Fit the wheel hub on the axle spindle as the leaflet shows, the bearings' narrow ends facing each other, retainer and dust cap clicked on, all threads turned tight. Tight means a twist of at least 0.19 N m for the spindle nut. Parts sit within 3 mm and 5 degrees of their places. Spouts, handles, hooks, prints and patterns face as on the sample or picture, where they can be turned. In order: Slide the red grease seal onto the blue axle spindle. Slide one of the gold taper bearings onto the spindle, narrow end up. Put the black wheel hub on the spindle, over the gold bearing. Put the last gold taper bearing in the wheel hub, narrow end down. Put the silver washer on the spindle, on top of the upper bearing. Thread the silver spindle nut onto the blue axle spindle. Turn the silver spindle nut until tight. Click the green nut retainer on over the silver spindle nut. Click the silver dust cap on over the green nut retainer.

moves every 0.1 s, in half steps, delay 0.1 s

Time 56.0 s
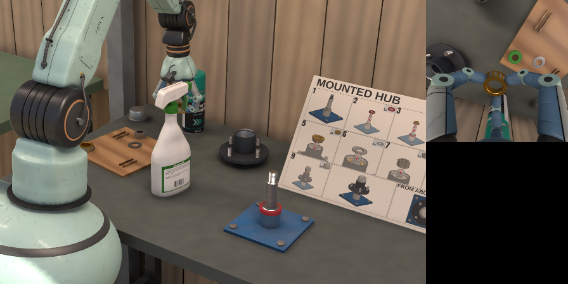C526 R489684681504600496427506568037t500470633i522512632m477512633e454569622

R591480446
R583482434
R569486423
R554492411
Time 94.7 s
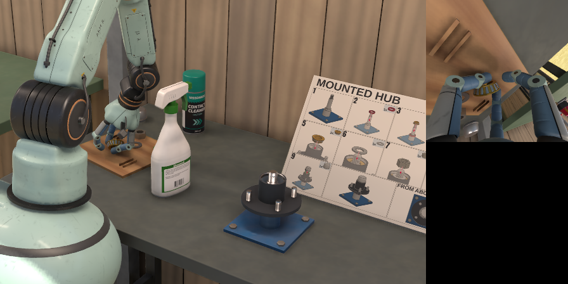C526 R436710678460590518418456535023t500480644i517509643m483509642e450576632

Ri501501502m499501502
R500500500
hold
Rt500500501
hold
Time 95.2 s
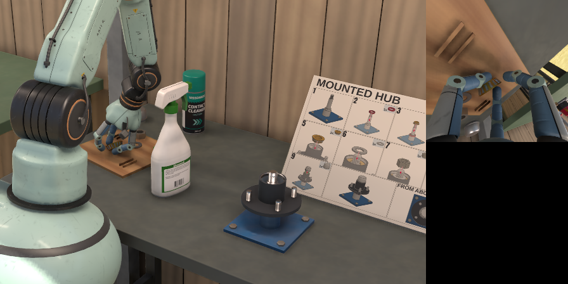C526 R436710678460590518417456535025t500480644i518511645m482510645e450576632

hold
hold
hold
hold
R502498500498500498500t500499501m500500501
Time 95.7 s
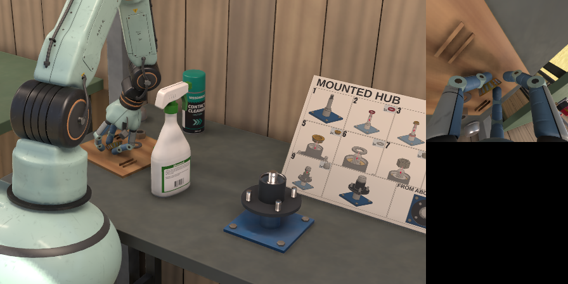C526 R436710678460590518417456535024t500481645i518511645m482510645e450576632

R504494501497500493500t500493501i505503501m495503501
R504492499496500491500t500483502i513508502m486508502
R505494497494500489500t500478501i518510501m482510501
R506498499494500489500t500482501i515508501m485508501
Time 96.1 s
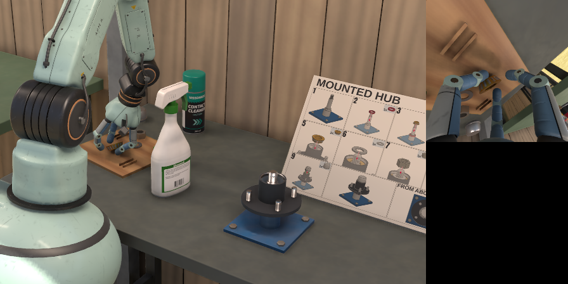C526 R437709678465592515415461537043t500471646i525515646m474515646e449574631

R506500501496500489500t500485500
R506502501496500491500t500488500
R506502499496500491500t500489500
R506502499498500491500
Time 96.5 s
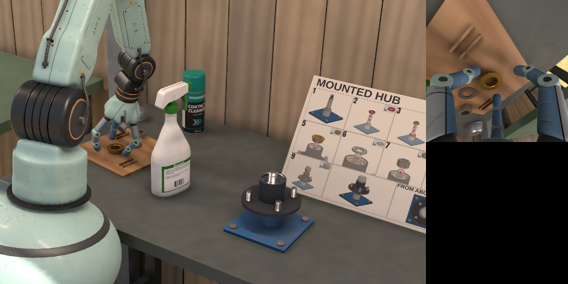C526 R439709678472595512413470538069t500457646i537521647m463521647e446573630

R504502501497500493500t500494501
hold
Rt500498501
R500502500500500500500t500499501
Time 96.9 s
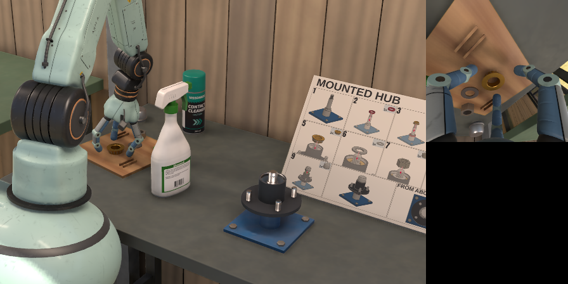C526 R439709678476597510411474538072t500453646i537521647m463521647e445572630

Rt500500501
Rt500501501
R500502502500500500500
R501502506497500493500t500502500
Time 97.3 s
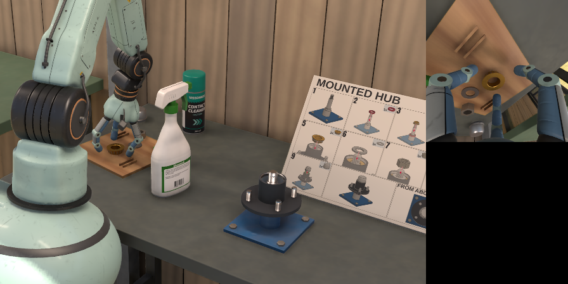C526 R439709677477597510411475538072t500454647i537521647m463521647e445572630

R502502511493500486500t500502500
R501504513492500482500t500503500
R502506511492500478500
R499508506490500478500
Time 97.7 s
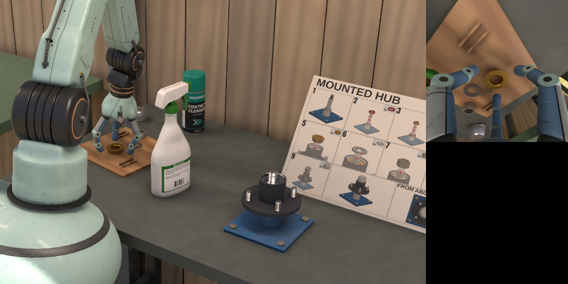C526 R440710679488599505409487539070t500456647i537521647m463521647e442573632

R499508506492500480500
R501506504497500487500
R500502500499500496500
hold
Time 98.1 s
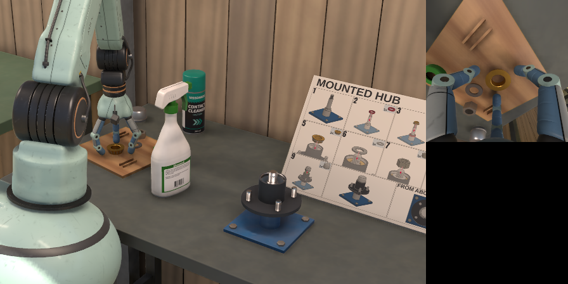C526 R441711680500600501408500540070t500457647i537521647m463521647e438575634

R500500500
Rt500506500i495498500m505498500
hold
R498502498t500506499i495498500m505498500
Rt500507500i495497500m505497500
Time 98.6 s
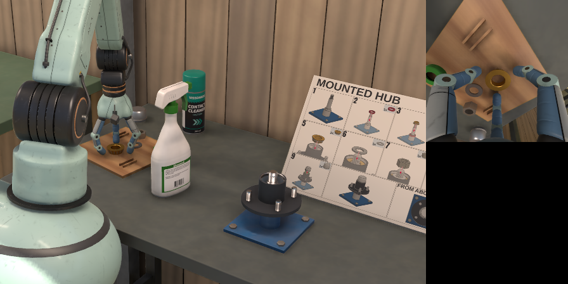C526 R441711680500600500408500540063t500461647i534520647m466520647e438575634

Rt500506500i495497500m505497500
Rt500506500i495497500m505497500
Rt500506500i495497500m505497500
Rt500506500i495497500m505497500
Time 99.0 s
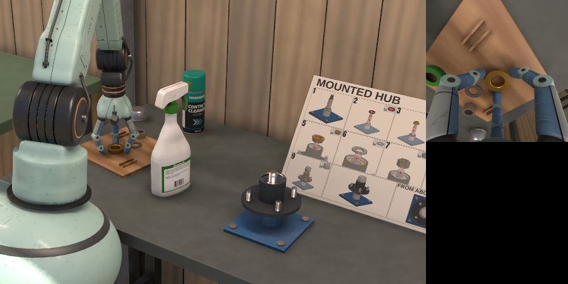C526 R440711680500600500408500540048t500469647i528516647m472517647e438575634

Rt500506500i495497500m505497500
Rt500502499i499499499m501499499
Rt500505498i495497498m505497498
Rt500508497i490494496m510494496
Rt500510496i488493495m512493495
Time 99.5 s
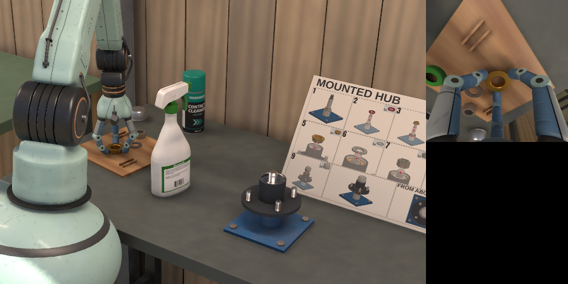C526 R440711680500600500408500540041t500473647i525515647m475515647e438575634

hold
hold
R500494500
R500490500
R500484500
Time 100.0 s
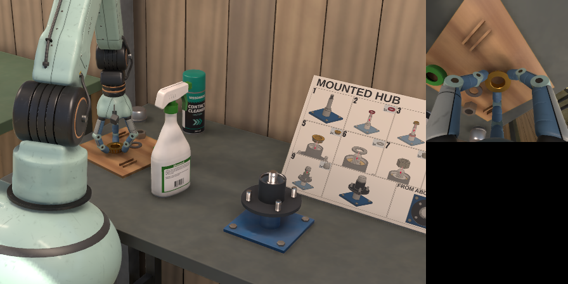C526 R440710680500600500408500540039t500474646i524515646m475514646e438574634

R500482500
R500488500
R500496500
hold
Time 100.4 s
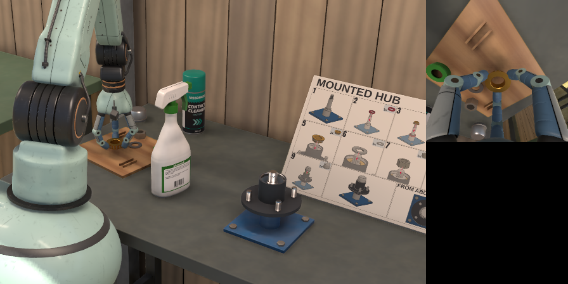C526 R440708680500600500408500540039t500474646i524515646m475514646e438573632

hold
R500482500
R504466501
R522460501
R545462501
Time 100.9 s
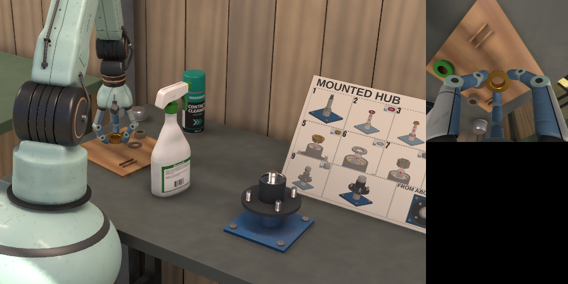C526 R441703680500600500408500540039t500474646i524515646m475514646e437570630

R573470503
R593478503
R604484503
R604488502
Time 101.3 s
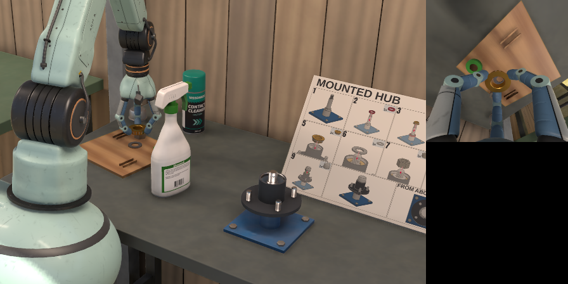C526 R461696680499600500408499540039t500474646i524515646m475514646e446569625

R604490500
R605488496
R603486485
R600484472
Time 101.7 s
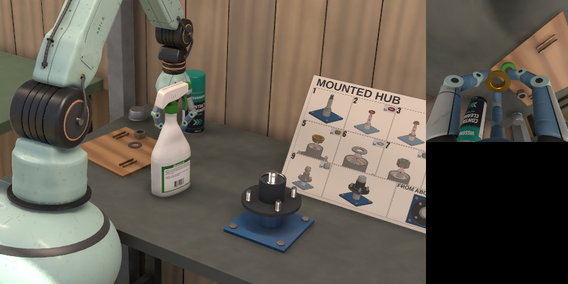C526 R482694680499600500408499540039t500474646i524515646m475514646e453571624

R593484458
R583482446
R574478432
R564476419
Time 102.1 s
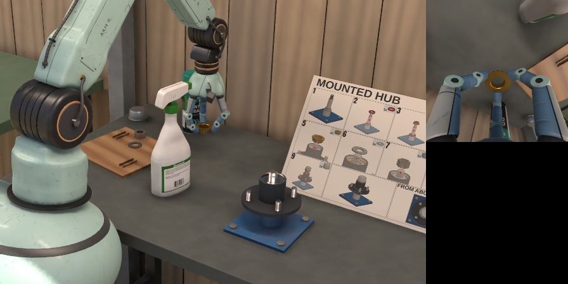C526 R503689667500600501408499540039t500474646i524515646m475514646e462569617

R549476412
R542476409
R536476405498500500500
R535476403
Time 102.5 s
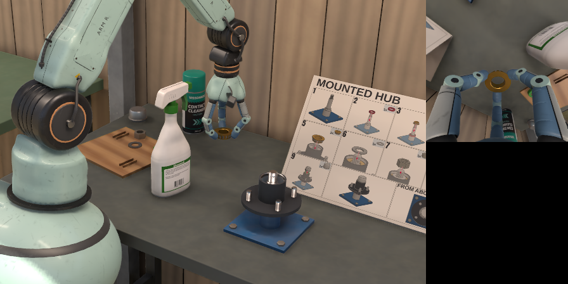C526 R512685649500600501408500540039t500474646i524515646m475514646e463565609

R534474405
R536474405
R538474406
R540472406
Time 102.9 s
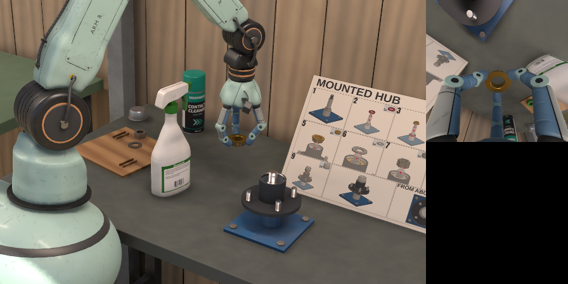C526 R520679628500600501408500540039t500474646i524515646m475514646e462561599

R542470407
R544472409
R545472411
R545474413
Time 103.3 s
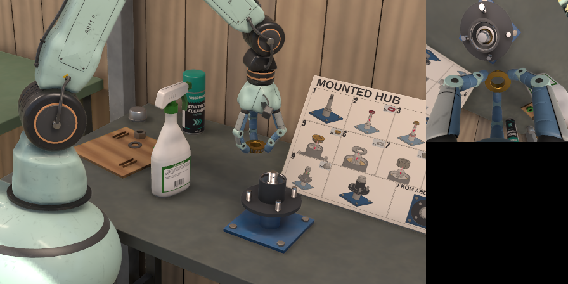C526 R530673607500600501408500540039t500474646i524515646m475514646e462558591

R538486424
R531502441
R519520469
R504530493
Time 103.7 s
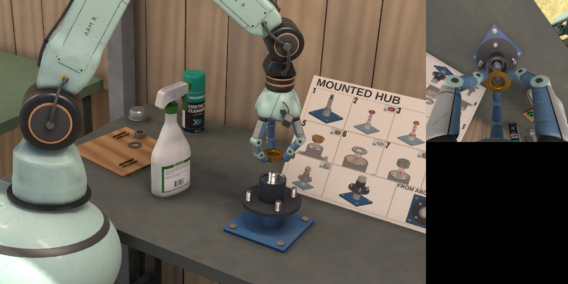C526 R538672592500600501408500540039t500474646i524515646m475514646e467560585

R498522500
hold
R500500500
hold
R500502502
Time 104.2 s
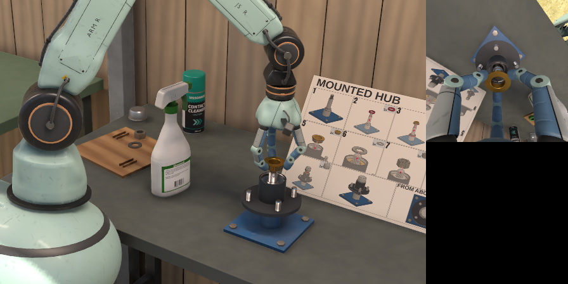C526 R537675592500600500408500540039t500474646i524515646m475514646e468560586

R500510502
R500520502
R500526502t500508497m512495496
R500526502
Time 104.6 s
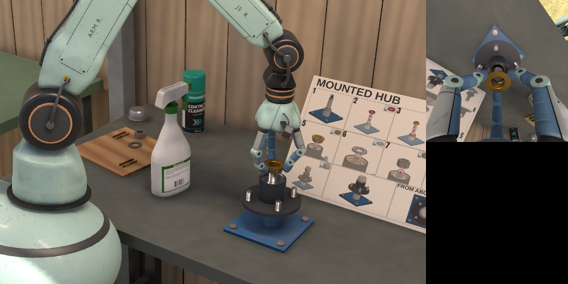C526 R537678592500600500408500540039t500474646i524515646m475514646e470561586

R500522500
R498516500
R498510500
hold
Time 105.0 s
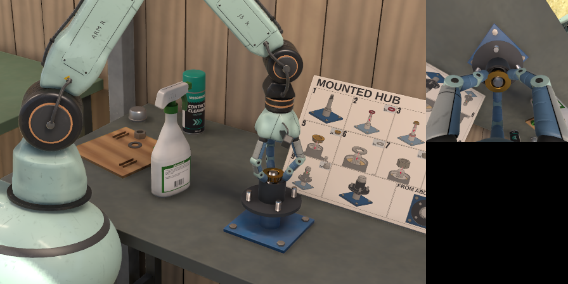C526 R537682592500600500408500540039t500474646i525514646m476515646e472563586

hold
Rt500504498i494497498m506497498
Rt500501500i499500500m500500501
Rt500498500i502501500m498501500
Rt500496500i504502500m496502500
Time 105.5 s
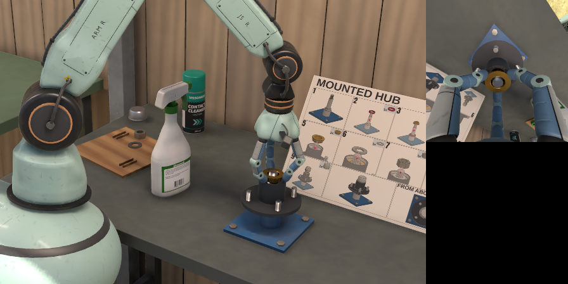C526 R537682592500600500408500540040t500473647i525515646m476515646e472563586

Ri503502500
hold
Ri503502501m496503501
Rm495503501
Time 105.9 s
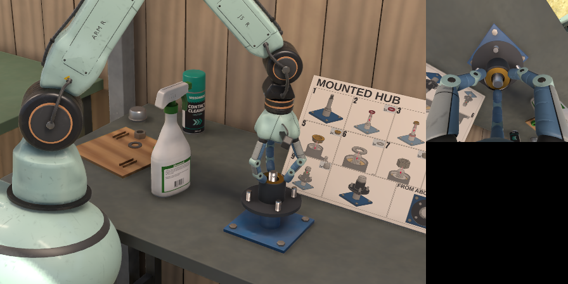C526 R537683592500600500408500540045t500469646i527515645m475515645e472563586

Ri503502501m495503501
Ri499500500m495503502
Ri498499500m495503502
Rm495503502
hold
Rt500497501i502501501m497502502
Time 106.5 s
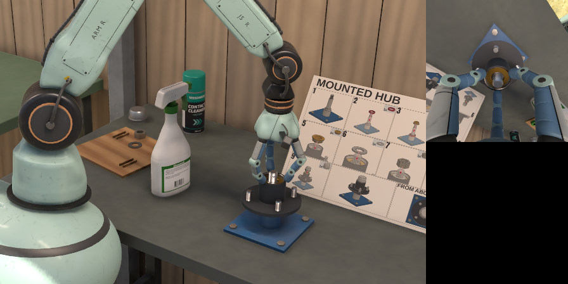C526 R537683592500600500408500540047t500469646i528516646m473517646e472563586

Rt500485504i512507504m487507504
Rt500468504i528516504m471516504
Rt500460501i536520500m463521501
Rt500466497i532518496m468518497
Rt500480496
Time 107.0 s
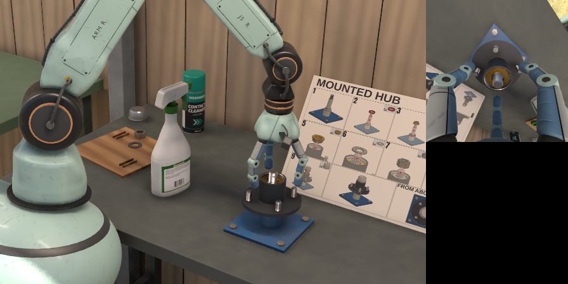C526 R537683592500600500408500540118t500433651i558533650m442534650e473563587

Rt500489496
Rt500495498i503502499
hold
Rt500500501
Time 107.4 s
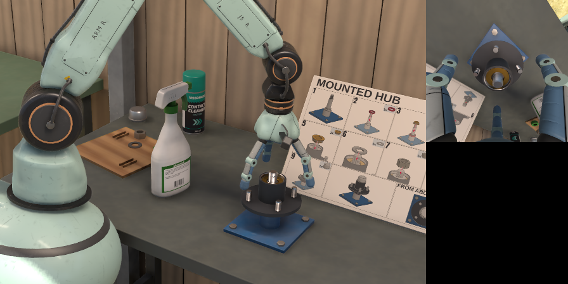C526 R537683592500600500408500540142t500418646i571541646m429541647e473563587

R500488500t500514501i489494500m510494500
R500466500t500513500
R499452506t500510499i490495499m509495499
R495452515t500506499i491495499m508495499
